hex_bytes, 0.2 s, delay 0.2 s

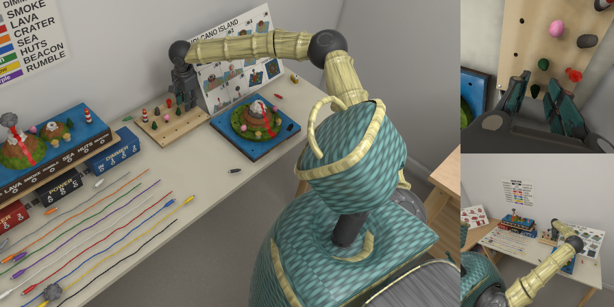R -91 1146 1224, 6 100 6, -69 0 72, 36. Base. Camera 1204, 5 76 65, 100 -6 0

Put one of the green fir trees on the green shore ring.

80B805869800800800AD8800800800
